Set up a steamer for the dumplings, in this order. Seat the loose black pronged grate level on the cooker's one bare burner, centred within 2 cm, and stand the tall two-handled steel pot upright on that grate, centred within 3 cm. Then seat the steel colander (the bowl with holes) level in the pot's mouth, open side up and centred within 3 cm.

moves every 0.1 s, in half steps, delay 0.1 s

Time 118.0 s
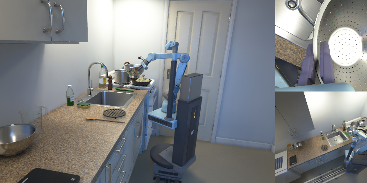C514 R503568756426568503462456582008e621534740

B516476468
B513480473
B511484478
B509488483
B506492488
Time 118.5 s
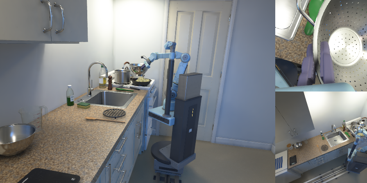C514 R512568782427568511472456585008e626534752

B504496494
hold
hold
hold
hold
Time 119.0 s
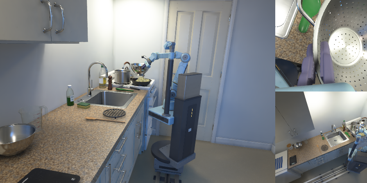C514 R513568787428568513474456586008e627534755

hold
R482492514502502501500
R461484531502506501500
R438480543502508501500
R430474553502510501500
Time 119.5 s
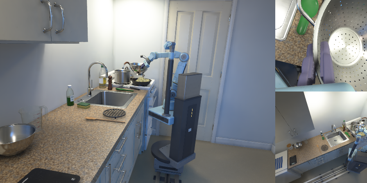C514 R509567790428568514476456587008e622532755

R422472558502510501500
R422472560504510501500
R421476561504510501500
R419482563504512501500
R419486563502512501500
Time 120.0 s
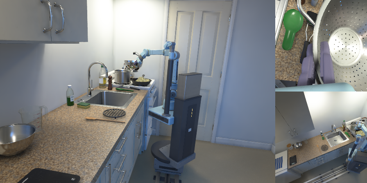C514 R488560806430568520483457589008e593528753

R421490563502512501500e369522495
R420496565504510501500e372530505
R417498560504510501500e383538520
R421500563502512501500e389544534
R424510560502512501500
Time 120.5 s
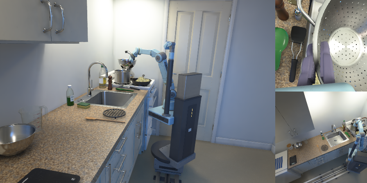C514 R466558823432569526492458590008e559535754

R442540544504508501500
R465566530504504501500
R486568513
R497562503502502501500
R502544499
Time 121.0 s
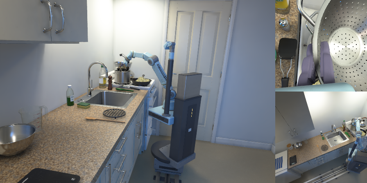C514 R452571834434569530497458591008e542544761

R504530499
R504524499
R502520499
R500512500
hold
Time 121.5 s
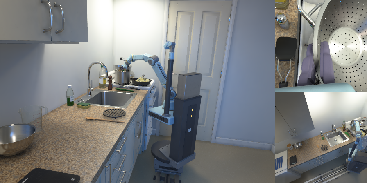C514 R452580833434569530498457590008e543544760

hold
R504498501
R504500501499502498522
hold
R502500501500502500500
hold
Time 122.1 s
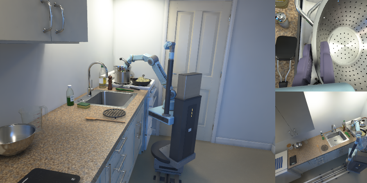C514 R452581834435570530497458591019e542544760

R500498500
R499482498
R500462492500500500504
R505442483
R512430472500500500511
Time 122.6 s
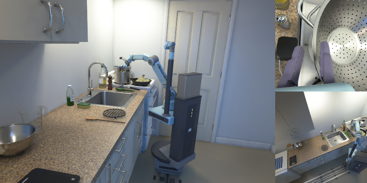C514 R452577833435569530498458591030e543544760

R532434465
R554442461500500500510
R571452461
R575462462500500500509
R573468466
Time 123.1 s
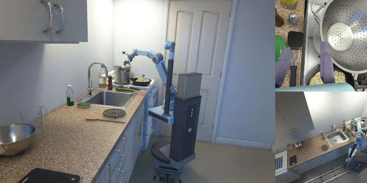C514 R463560823434569530498458591050e556536753

R566472470501500498503
R549480478
R533486486
R514494493
R505498497
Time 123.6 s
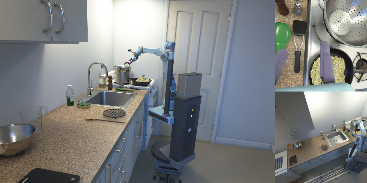C514 R479553816435569531498458591059e575530751

hold
hold
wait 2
R499500498
hold
hold
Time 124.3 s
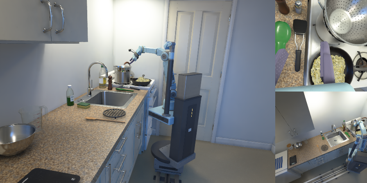C514 R479553816435569531498458591059e576530751

hold
hold
hold
hold
hold
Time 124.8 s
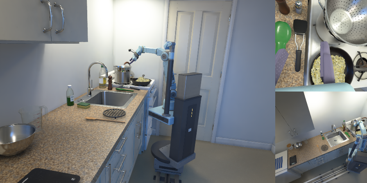C514 R479553816435569531498458591059e576530751

hold
hold
hold
hold
hold
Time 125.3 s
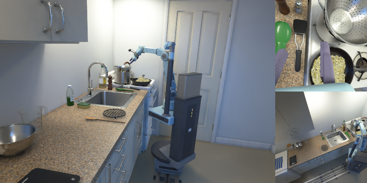C514 R479553816435569531498458591059e576530751

done
